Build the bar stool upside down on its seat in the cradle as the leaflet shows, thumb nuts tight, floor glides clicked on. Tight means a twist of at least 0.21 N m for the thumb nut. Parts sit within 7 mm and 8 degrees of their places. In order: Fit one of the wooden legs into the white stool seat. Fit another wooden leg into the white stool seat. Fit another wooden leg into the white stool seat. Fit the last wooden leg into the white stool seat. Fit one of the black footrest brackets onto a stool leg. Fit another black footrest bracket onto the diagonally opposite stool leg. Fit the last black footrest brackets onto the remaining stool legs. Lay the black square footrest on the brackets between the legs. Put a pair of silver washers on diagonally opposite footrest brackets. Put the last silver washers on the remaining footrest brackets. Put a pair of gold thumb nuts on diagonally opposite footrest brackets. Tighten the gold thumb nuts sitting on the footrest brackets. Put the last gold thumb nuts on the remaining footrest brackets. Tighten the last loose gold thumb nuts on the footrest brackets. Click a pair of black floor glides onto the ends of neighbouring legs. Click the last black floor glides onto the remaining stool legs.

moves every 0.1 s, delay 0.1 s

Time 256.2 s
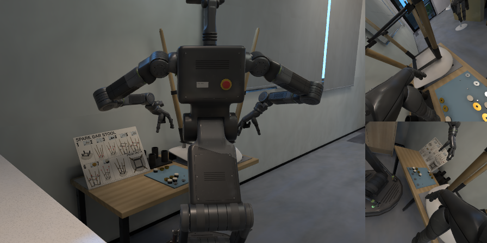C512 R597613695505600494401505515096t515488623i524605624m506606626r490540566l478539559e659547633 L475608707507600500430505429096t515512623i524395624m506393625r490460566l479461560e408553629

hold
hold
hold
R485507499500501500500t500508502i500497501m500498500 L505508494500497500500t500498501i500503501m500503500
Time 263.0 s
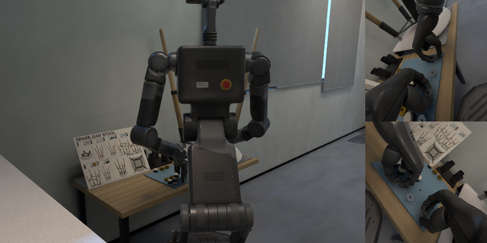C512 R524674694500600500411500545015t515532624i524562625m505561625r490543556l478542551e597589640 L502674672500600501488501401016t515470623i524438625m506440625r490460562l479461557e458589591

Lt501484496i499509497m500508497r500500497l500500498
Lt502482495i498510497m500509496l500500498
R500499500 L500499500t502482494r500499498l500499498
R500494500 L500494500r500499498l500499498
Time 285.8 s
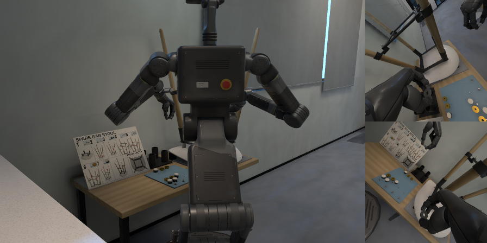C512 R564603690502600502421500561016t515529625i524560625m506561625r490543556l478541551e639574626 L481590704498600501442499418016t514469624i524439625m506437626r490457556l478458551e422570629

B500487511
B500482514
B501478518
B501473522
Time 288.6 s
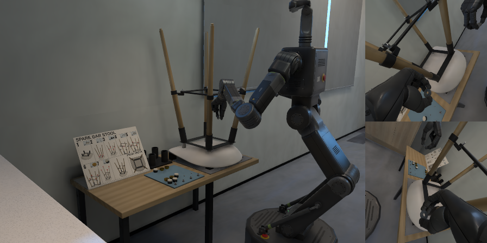C512 R622603758499600503403500476016t515529625i524560625m506561625r490543556l478541551e719574773 L559590703498600499528499404016t514469624i524440625m506437626r490457556l478458551e577570608

B504433555
B504434555
B503436553
B503439550
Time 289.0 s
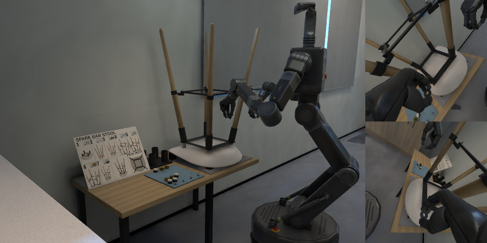C512 R625603775499600502408500461016t515529625i524560625m506561625r490543556l478541551e718574806 L571590710498600498543499410016t514469624i524440625m506437626r490457556l478458551e605570620

B503440549
Lt503484495 B503443547
B502447544
B502450541
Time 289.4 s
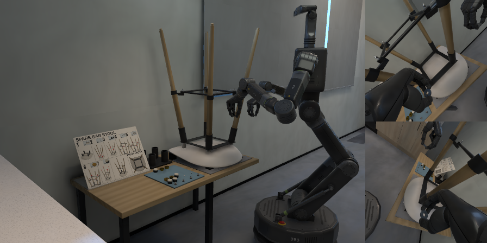C512 R625603790499600502414500448016t515529625i524560625m506561625r490543556l478541551e713574834 L582590718498600498555499417016t514469624i524440625m506437626r490457556l478458551e628570634

B502453538
B502457535
B502461532
B501464529
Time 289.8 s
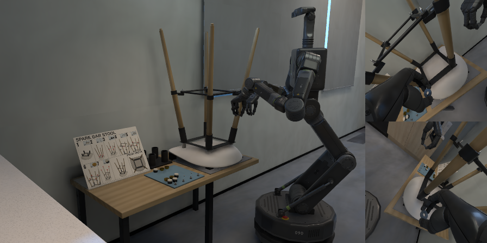C512 R624603802499600502421500439016t515529625i524560625m506561625r490543556l478541551e706574856 L589590725498600498564499423016t515469624i524440625m506438625r490457556l478458551e645570647

B501468526
B501472523
Lt500483495 B500477519
B500482515
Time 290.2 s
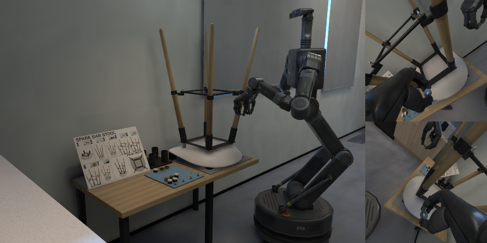C512 R622603809498600502426500433016t515529625i524560625m506561625r490543556l478541551e699574871 L593590731499600498570499428016t515469624i524440625m506438625r490457556l478458551e655570658

B500486512
B500490508
hold
hold
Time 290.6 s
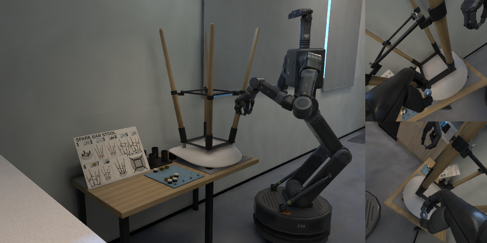C512 R621603812498600502428500431016t515529625i524560625m506561625r490543556l478541551e696574877 L594590733499600498572499431016t514469624i524440625m506438625r490457556l478458551e660570663

hold
hold
hold
hold
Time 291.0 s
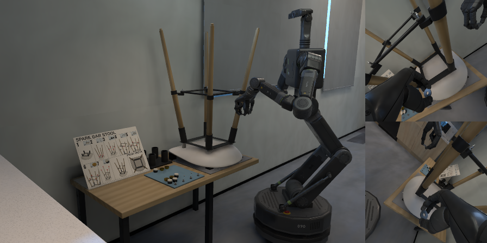C512 R621603812498600502428500431016t515529625i524560625m506561625r490543556l478541551e696574877 L594590732499600498572499431016t514469624i524440625m506438625r490457556l478458551e660570663

R488489501500502500500 L494491502500499500500
R476477502500504500500 L487482503500498500500
R465466502500505500500t500516496m499491496 L479473504500496500500
R460461502500506500500t500515496 L475468505500495500500
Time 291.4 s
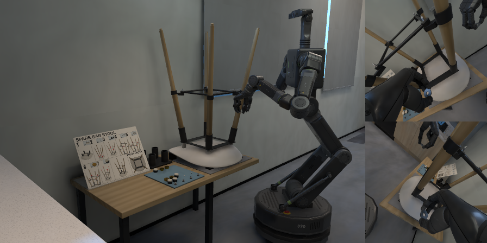C512 R616597812498600502425500434016t515529625i524560625m506561625r490543556l478541551e691574876 L591586733499600498573499432016t514469624i524440625m506438625r490457556l478458551e657570664

R459457501500507500500m500491496 L474464507500495500500
R460455501501507500500 L476463509499495500500
R463454500501506500500 L477464510499495500500
R464454500500506500500 L477463511499495501500
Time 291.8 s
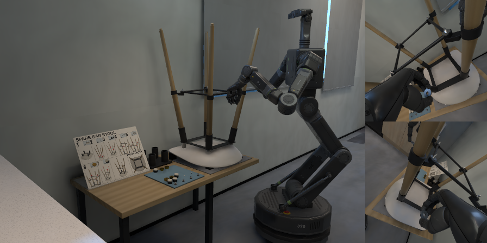C512 R599580813499600503420501441016t514529625i524559625m506561625r490543556l478541551e671572872 L581572736499600497578499438016t514469624i524440625m506438625r490457556l478458551e643566671

R463455501500506501500 L476464511500494501500
R462456502501507501500 L475465510500494501500
R459458504501508501500 L472467506500493500500
R456461507500508500500 L469469503499492500500
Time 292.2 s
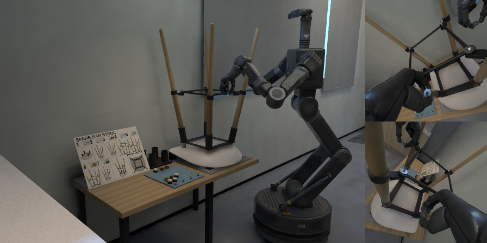C512 R583562814499600504414501448016t514529625i524559625m506561625r490543556l478541551e651563867 L570558740499600497583499444016t514469624i524440625m506438625r490457556l478458551e629559679

R453466510500509500500 L466473500499491501500
R452471512501510500500t502517495i499493498m499490496 L464477497500490501500
R450476515501511501500t502519494i499492497m499489495 L462481494500489501500
R450481516501511501500t502521493 L463487492500490500500
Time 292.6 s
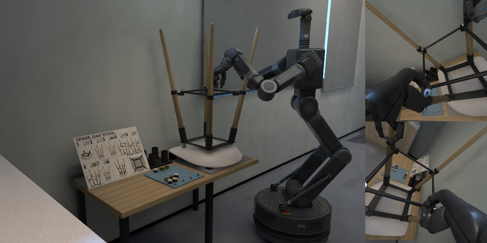C512 R563549818500600504408502460016t514529625i524559625m506561625r490543556l478541551e636551861 L556548740500600496590499456016t514469624i524440625m506438625r490457556l478458551e619549686

R457492515501510501500i498492497 L470497494499492501500
R466501512501508501500 L478505495499494501500
R481505507m500488495 L490506498
L497501499500499501500
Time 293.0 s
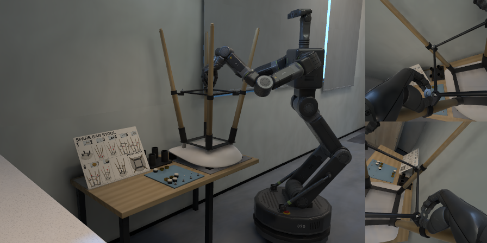C512 R547547824501600505404502472016t514530625i524559625m505561625r490543556l478541551e628541856 L544547737500600495594498465016t514469624i524440625m506438625r490457556l478458551e615544690

R501500501t501517495i499493498m500490496
Rt501514496i499494498m500491496
hold
hold
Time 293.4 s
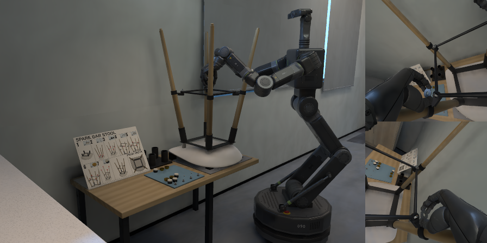C512 R546547824500600505404502472016t514529625i524559625m506561625r490543556l478541551e628541856 L544547737500600495594499466016t514469624i524440625m506438625r490457556l478458551e615544690

hold
R502499499 L502499500
hold
hold
hold
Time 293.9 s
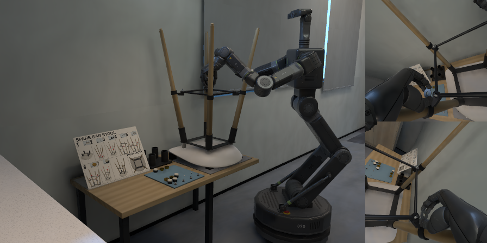C512 R546547824500600505404502472016t514529625i524559625m506561625r490543556l478541551e628541856 L544548737500600495594499466016t514469624i524440625m506438625r490457556l478458551e615544690

R501507499 L501506501
R501514498 L500513501
R502515499 L500515501
R502510500 L501511500
